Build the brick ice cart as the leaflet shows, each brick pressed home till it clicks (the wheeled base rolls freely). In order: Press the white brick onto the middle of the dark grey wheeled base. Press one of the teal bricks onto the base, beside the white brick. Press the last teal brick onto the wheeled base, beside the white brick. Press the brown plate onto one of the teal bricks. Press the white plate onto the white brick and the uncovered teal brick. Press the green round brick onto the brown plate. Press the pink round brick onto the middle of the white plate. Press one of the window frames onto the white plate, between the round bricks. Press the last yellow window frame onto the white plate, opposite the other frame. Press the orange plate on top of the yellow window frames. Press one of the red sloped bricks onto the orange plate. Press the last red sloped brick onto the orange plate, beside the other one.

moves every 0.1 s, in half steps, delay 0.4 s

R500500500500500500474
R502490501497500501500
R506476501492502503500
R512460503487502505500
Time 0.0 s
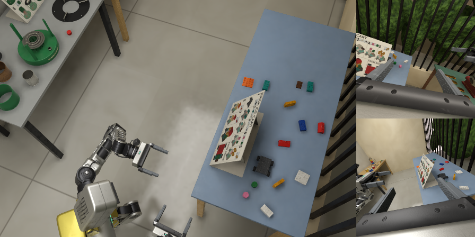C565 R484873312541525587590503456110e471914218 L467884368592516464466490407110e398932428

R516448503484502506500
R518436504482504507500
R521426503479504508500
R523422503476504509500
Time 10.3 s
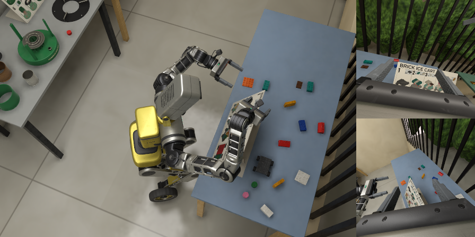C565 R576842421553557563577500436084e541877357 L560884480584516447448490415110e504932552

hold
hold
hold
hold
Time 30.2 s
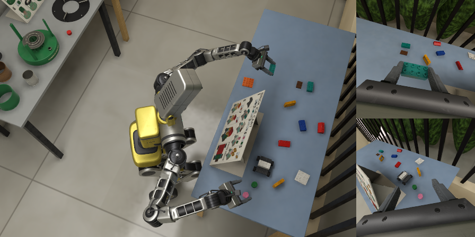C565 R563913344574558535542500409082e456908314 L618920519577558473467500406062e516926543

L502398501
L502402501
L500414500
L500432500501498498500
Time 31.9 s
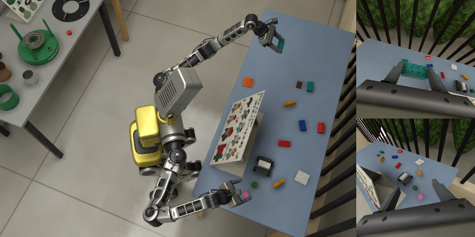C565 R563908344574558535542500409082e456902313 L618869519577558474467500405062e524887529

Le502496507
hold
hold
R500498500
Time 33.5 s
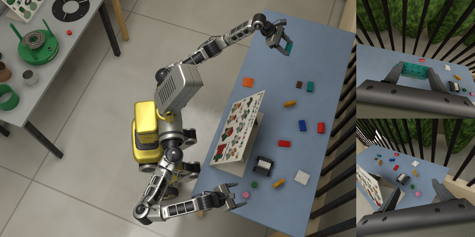C565 R553900334577558527533500406082e443894315 L625861503574558466458500409062e533880523

B500500443
B500500439
R498500500 L500500500500502500500 B500500435
R498500500500502500500 B500500432
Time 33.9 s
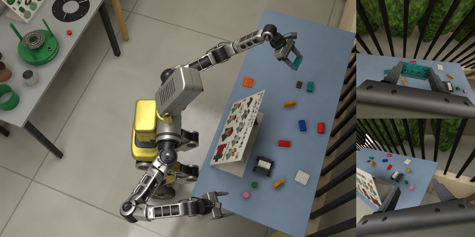C565 R538900322580558516520500402082e426894318 L633861479569558456446500416062e544880512

B500500428
B500500425
L500500498 B500500422
B500500420
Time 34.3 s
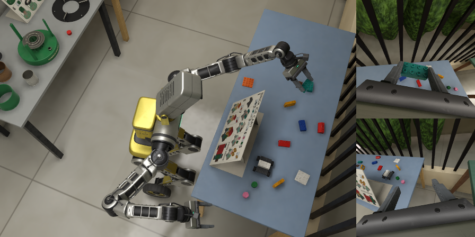C565 R515900309582558500500500400082e405894327 L638861445559558443430500428062e557880494

B500500418
B500500416
B500500415
B500500413
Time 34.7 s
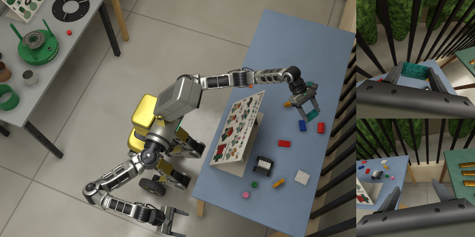C565 R488900301580558484480500402082e387894338 L636861409546558433418500443062e565880477

B500500412
B500500412
B500500412
B500500412
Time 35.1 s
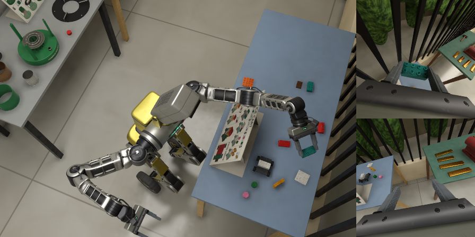C565 R449900298572558462453500411082e360894365 L622861361526558423405500469062e573880442

B500500412
B500500413
B500500414
B500500415
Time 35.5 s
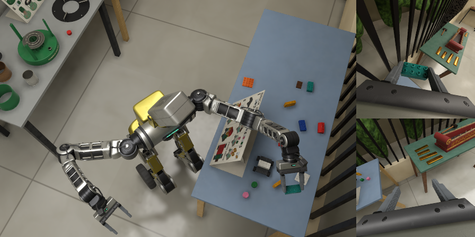C565 R414900305560558445432500427082e345894393 L597861321505558419400500494062e570880412

B500500417
B500500420
B500500422
B500500424
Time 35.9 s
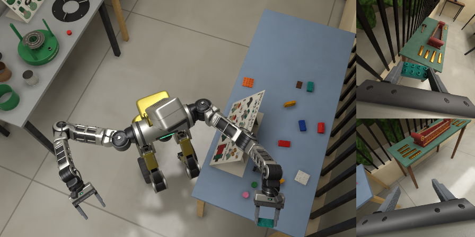C565 R382900321544558431416500446082e338894424 L563861290484558420402500520062e561880385

B500500427
B500500431
B500500435
B500500438
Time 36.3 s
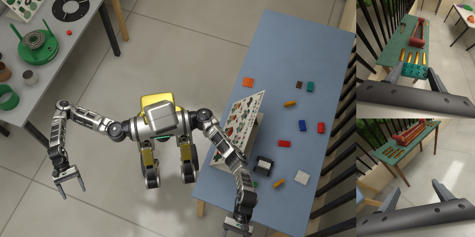C565 R358900342527558423405500467082e338894452 L526861270466558426409500542062e546880363

B500500442
L502500500 B500500446
B500500451
B500500456
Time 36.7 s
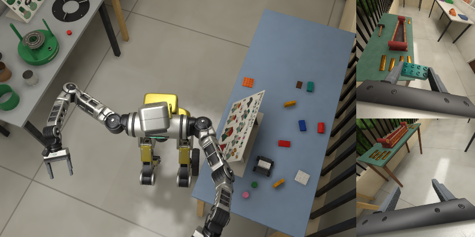C565 R341900364511558419401500487082e344894476 L492861260452558434419500559062e530880347

B500500461
R500500498 B500500465
L502498500 B500500470
B500500476
